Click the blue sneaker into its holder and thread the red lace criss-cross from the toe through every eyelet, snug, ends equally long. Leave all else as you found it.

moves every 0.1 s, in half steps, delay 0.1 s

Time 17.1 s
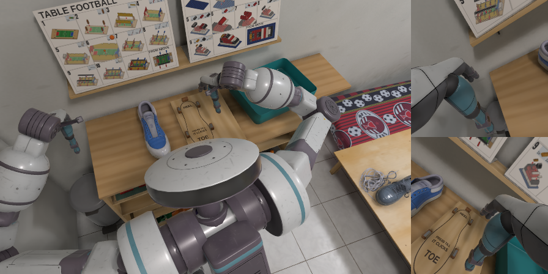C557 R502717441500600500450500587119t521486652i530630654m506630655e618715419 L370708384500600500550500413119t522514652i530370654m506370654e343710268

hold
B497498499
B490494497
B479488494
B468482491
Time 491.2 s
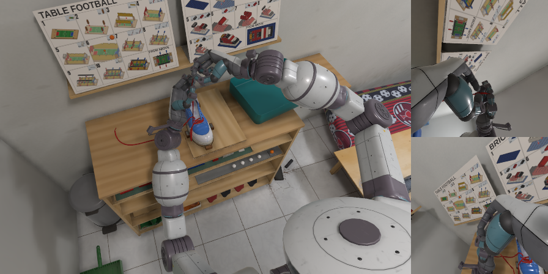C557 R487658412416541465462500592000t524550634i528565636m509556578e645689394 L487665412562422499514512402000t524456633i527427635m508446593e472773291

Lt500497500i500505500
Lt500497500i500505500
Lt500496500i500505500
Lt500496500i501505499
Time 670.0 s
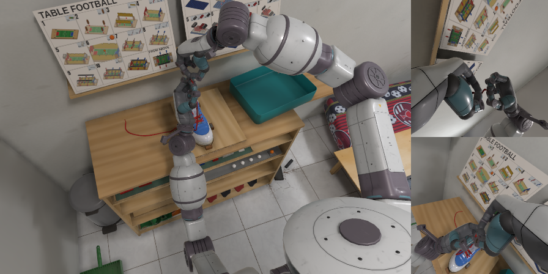C557 R486657412495600493418500557000t524549633i528565636m509556578e616646393 L488662410550414509537512408000t524451633i528436636m509444579e493780292

Lt500505499i499492499m500502510
Lt500508500i498489500m500500510
Lt500508501i498489501m500500508
Lm500501504
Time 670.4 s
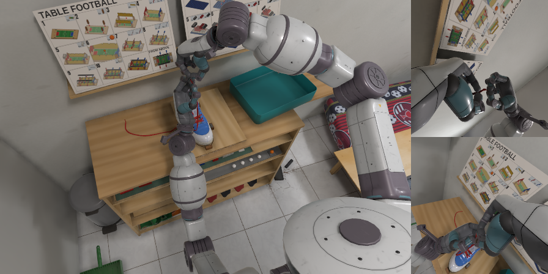C557 R486657412495600493418500557000t524549633i528565636m509556578e616646393 L488662410550414509537512408000t524456633i527428635m509445589e493780292

Lt500502500i500498500m500501503
hold
hold
Lt500499500i500501500
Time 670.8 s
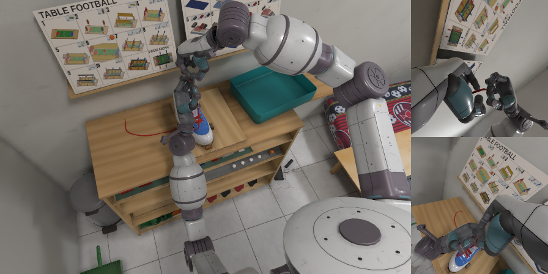C557 R486657412495600493418500557000t524549633i528565636m509556578e616646393 L488662410550414509537512408004t524460633i527424636m509446592e493780292

hold
hold
hold
hold
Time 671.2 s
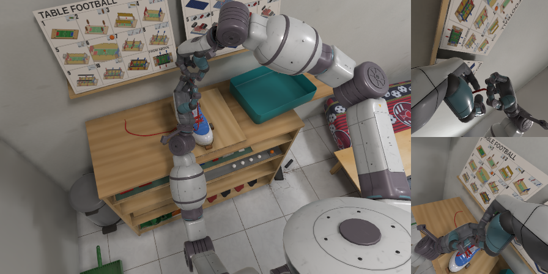C557 R486657412495600493418500557000t524549633i528565636m509556578e616646393 L488662410550414509537512408003t524459633i527424636m509446592e493780292

hold
hold
hold
hold
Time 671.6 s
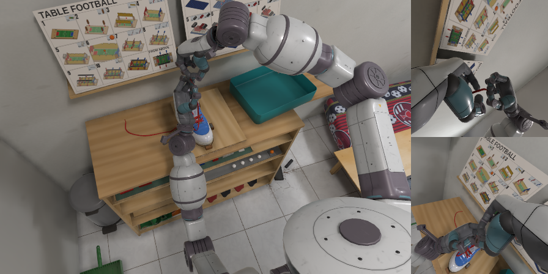C557 R486657412495600493418500557000t524549633i528565636m509556578e616646393 L488662410550414509537512408003t524459633i527424636m509446592e493780292

hold
L491504497498504506500t500501500i500499500e464496489
L479510494496510511500e433490480
L471512492495512513500e421484476
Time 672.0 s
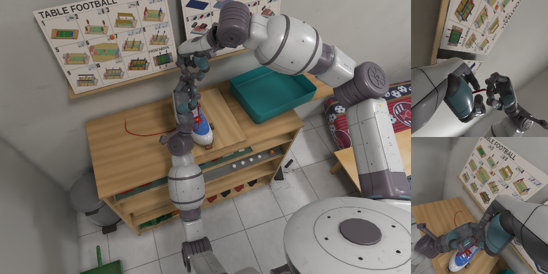C557 R486657412495600493418500557000t524549633i528565636m509556578e616646393 L487663409553415509535512407004t524459633i527424636m509446592e491780292

L473512492495512513500t500501500e429484479
L485506495e454488486
Le481496495
hold
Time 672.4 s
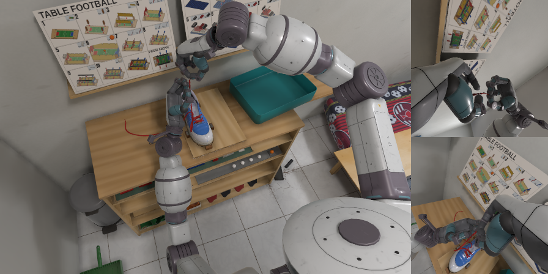C557 R486657412495600493418500557000t524549633i528565636m509556578e616647393 L483665408559420507528512405005t524460633i527423636m509446592e478777287

hold
hold
hold
hold
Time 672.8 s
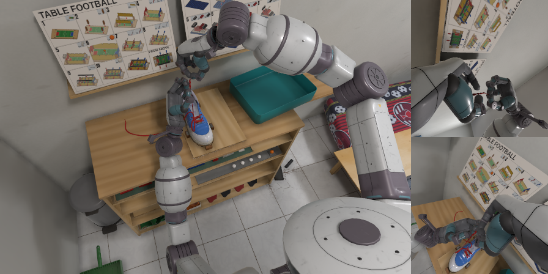C557 R486657412495600493418500557000t524549633i528565636m509556578e616647393 L483665408559420507528512405005t524460633i527423636m509446592e477777287

hold
hold
hold
hold
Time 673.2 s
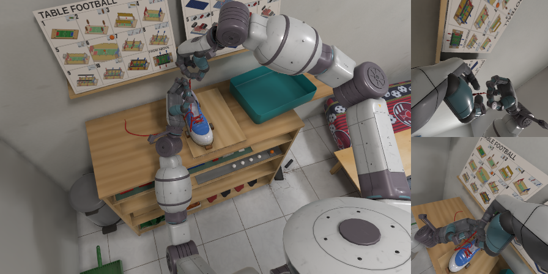C557 R486657412495600493418500557000t524549633i528565636m509556578e616647393 L483665408559420507528512405005t524460633i527423636m509446592e477777287

hold
hold
hold
hold
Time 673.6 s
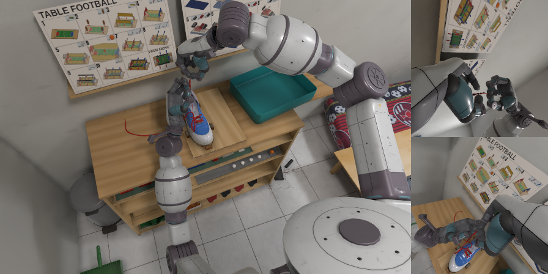C557 R486657412495600493418500557000t524549633i528565636m509556578e616647393 L483665408559420507528512405005t524460633i527423636m509446592e477777287

hold
hold
hold
hold
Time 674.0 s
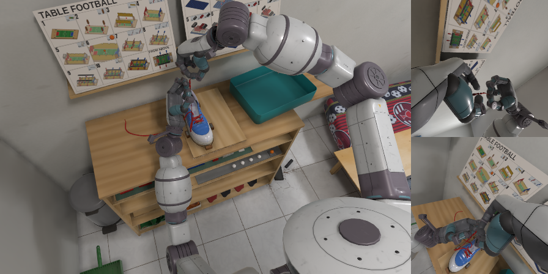C557 R486657412495600493418500557000t524549633i528565636m509556578e616647393 L483665408559420507528512405005t524460633i527423636m509446592e477777287

hold
hold
hold
hold
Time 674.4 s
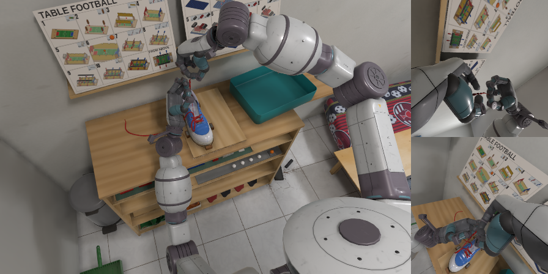C557 R486657412495600493418500557000t524549633i528565636m509556578e616647393 L483665408559420507528512405005t524460633i527423636m509446592e477777287

hold
hold
hold
hold
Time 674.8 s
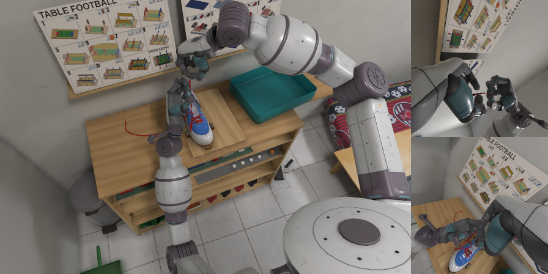C557 R486657412495600493418500557000t524549633i528565636m509556578e616647393 L483665408559420507528512405005t524460633i527423636m509446592e477777287

R500500500500480500500 L496508505501508498500i500499500
R498500499500460500500 L494514511501516496500
R497502503500452500500e485522505 L493518513501520496500
R497502503498452499500 L493518513501520496500
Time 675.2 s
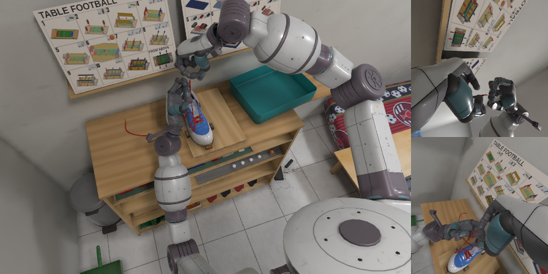C557 R486657411496600492409500541000t524549633i528565636m509556578e615649394 L482666409558418503522512403005t524460633i527423636m509446592e478777289

R497500501500452500500
R498500499500452500500 L499502502500504500500
R498500499500452500500
R498500499498456499500
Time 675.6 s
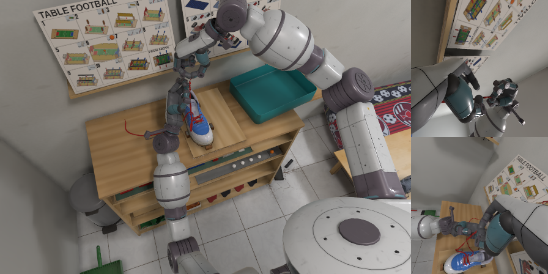C557 R486657412499600492400500507000t524549633i528565636m509556578e610654394 L481668410557418498515513402006t524460633i527423636m509446592e478776290

R497502501498472499500 L500502500
hold
hold
hold
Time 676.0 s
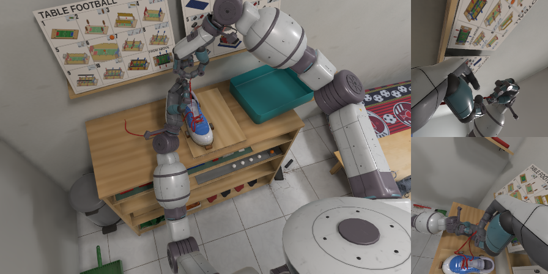C557 R485657412500600491400500490000t524549633i528565636m509556578e605656394 L481669410557418498515512402006t524460633i527423636m509446592e478776290

hold
hold
hold
hold
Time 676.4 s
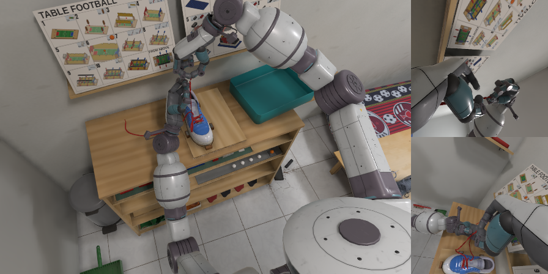C557 R485657412501600491400500491000t524549633i528565636m509556578e605656394 L481669410557418498515512402006t524460633i527423636m509446592e478776290

hold
hold
hold
hold
